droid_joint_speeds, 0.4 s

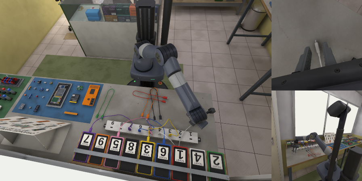R joints -32 61 44 20 80 -108, 533 382 33, -25 24 -94, 70 71 0, 28. Torso joints 463. Base. Camera 891 130 908, -52 -14 -84, -14 99 -8

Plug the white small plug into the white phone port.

[0.00, 0.01, 0.01, 0.00, -0.02, 0.01, 0.81, 0.000, 0.000, 0.000, 0.000]
